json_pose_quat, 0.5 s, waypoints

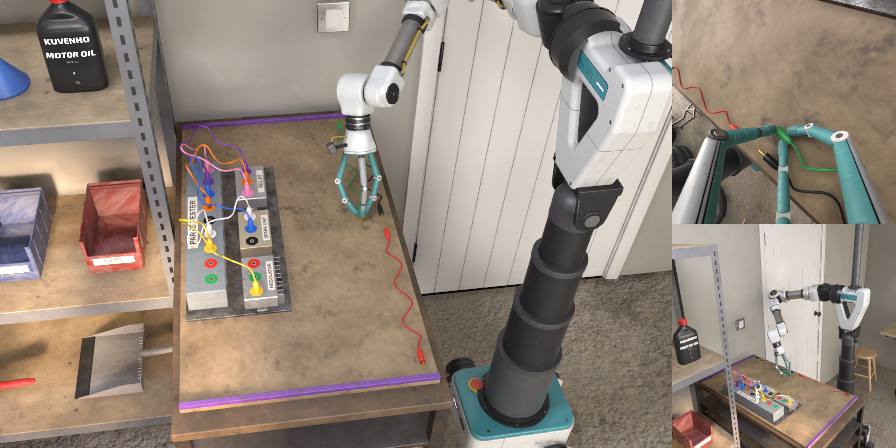R 405 -251 26, 1 42 -91, -1 -91 -42, 16, tips 0 -19 199, 11 5 199, -11 5 199. Base. Camera 682 1005 1229, -12 -71 -70, -99 15 2
{"arm": {"position": [0.405, -0.251, 0.026], "rotation": [0.215, -0.976, 0.005, -0.003], "gripper": 0.016, "thumb": [0.000, -0.019, 0.199], "index": [0.011, 0.005, 0.199], "middle": [-0.011, 0.005, 0.199]}, "base": [0.000, 0.000, 0.000]}

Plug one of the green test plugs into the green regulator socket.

{"arm": {"position": [0.403, -0.250, 0.027], "rotation": [0.216, -0.976, 0.005, -0.002], "gripper": 0.000, "thumb": [0.000, -0.003, 0.194], "index": [-0.008, -0.005, 0.190], "middle": [0.009, -0.006, 0.191]}}
